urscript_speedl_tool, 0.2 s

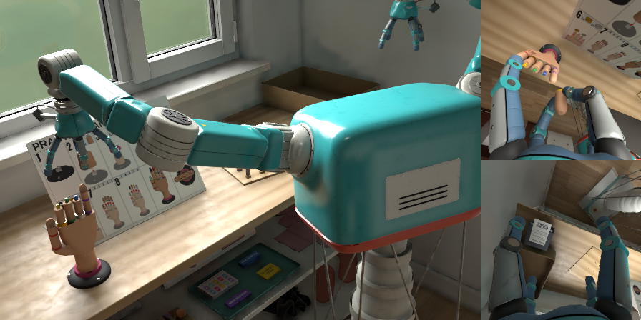R 468 469 1642, 0 100 0, -94 0 -35, 126, tips 0 -73 123, 72 0 123, 0 72 123, -72 0 123. L -376 519 1036, 1 100 1, -42 -1 91, 11, tips 0 12 122, 75 0 122, 0 -12 122, -75 0 122. Base. Camera 797, -3 46 89, 100 7 0

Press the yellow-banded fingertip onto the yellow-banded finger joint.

speedl(in_tool([0.000, 0.000, 0.000, 0.00, 0.00, 0.00]), a=5) # right
rq_move(0) # right
set_thumb([0.000, 0.000, 0.000]) # right
set_index([0.000, 0.000, 0.000]) # right
set_middle([0.000, 0.000, 0.000]) # right
set_ring([0.000, 0.000, 0.000]) # right
speedl(in_tool([0.193, -0.078, 0.001, -0.04, 0.00, -0.06]), a=5) # left
rq_move(255) # left
set_thumb([0.000, 0.000, 0.000]) # left
set_index([0.000, 0.000, 0.000]) # left
set_middle([0.000, 0.000, 0.000]) # left
set_ring([0.000, 0.000, 0.000]) # left
set_base([0.000, 0.000, 0.00])
